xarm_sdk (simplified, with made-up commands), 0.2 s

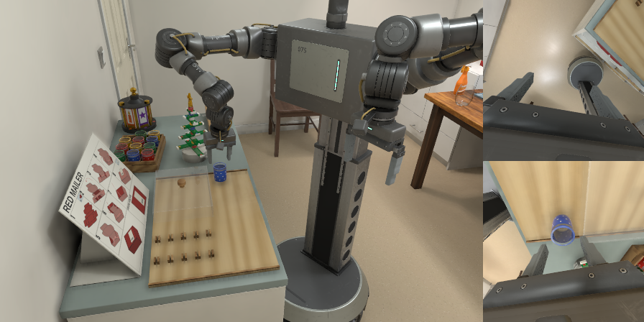R 357 -249 109, -10 -19 -98, 89 -45 0, 62. L 408 351 359, 0 0 -100, -19 -98 0, 110. Base. Camera 1099 646 801, -59 -62 -52, -72 70 -1
right.set_servo_cartesian([356.6, -248.6, 108.8, -179.9, 12.3, 63.3])
right.set_gripper_position(483)
left.set_servo_cartesian([408.3, 351.1, 358.6, 179.9, 0.1, -11.0])
left.set_gripper_position(850)
base.move(0.0, 0.0, 0.0)

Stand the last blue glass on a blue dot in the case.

right.set_servo_cartesian([357.3, -248.7, 106.5, -179.9, 12.2, 63.3])
left.set_servo_cartesian([408.3, 351.2, 358.5, 179.9, 0.1, -11.0])
base.move(-0.1, 0.0, 0.0)
